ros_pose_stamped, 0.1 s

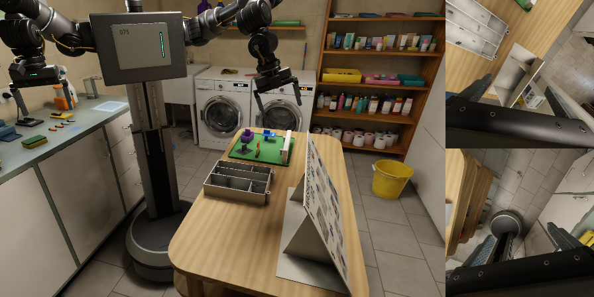R 402 -342 1226, 0 0 -100, 0 -100 0, 110. L 627 348 1190, 22 26 -94, 35 88 32, 110. Base. Camera 1299 -148 1488, -81 34 -48, 40 92 -2
right_pose: {position: {x: 0.4016, y: -0.3420, z: 1.2260}, orientation: {x: 1.000, y: 0.000, z: 0.000, w: 0.000}}
right_gripper: {position: 0.1100}
left_pose: {position: {x: 0.6271, y: 0.3479, z: 1.1903}, orientation: {x: 0.192, y: 0.966, z: 0.150, w: 0.086}}
left_gripper: {position: 0.1100}
base: {forward: 0.0000, left: 0.0000, turn_left: 0.000}

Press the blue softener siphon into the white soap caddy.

right_pose: {position: {x: 0.4017, y: -0.3420, z: 1.2260}, orientation: {x: 1.000, y: 0.000, z: 0.000, w: 0.000}}
left_pose: {position: {x: 0.6437, y: 0.3646, z: 1.1856}, orientation: {x: 0.106, y: 0.977, z: 0.152, w: 0.106}}
